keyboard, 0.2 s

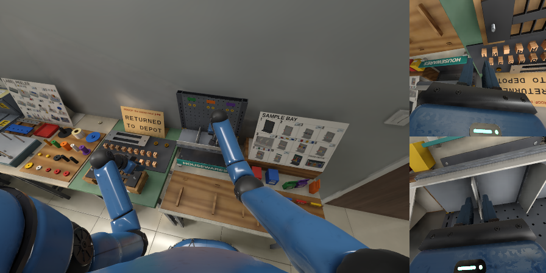R 73 700 549, 5 97 25, -98 0 20, 24. L -324 709 372, 26 91 33, -80 1 60, 24. Base. Camera 925, 0 78 62, 100 0 0

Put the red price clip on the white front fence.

-
